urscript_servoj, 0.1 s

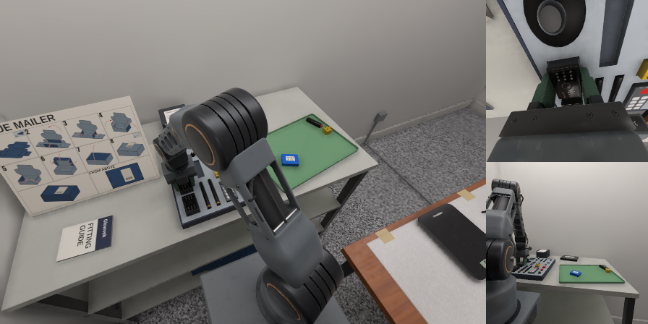R joints -22 33 104 0 43 21, 483 173 46, 0 0 -100, 3 -100 0, 43. Torso joints 469. Base. Head -21 50. Camera 11 139 672, 60 -23 -77, -36 -93 0
servoj([-0.3886, 0.5743, 1.8179, 0.0007, 0.7453, 0.3583])
rq_move(138)
set_torso([0.469])
set_base([0.000, 0.000, 0.0000])
set_head([-0.3719, 0.8777])

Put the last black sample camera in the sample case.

servoj([-0.3890, 0.5779, 1.8158, 0.0001, 0.7453, 0.3655])
rq_move(97)
set_base([0.000, 0.000, -0.0004])
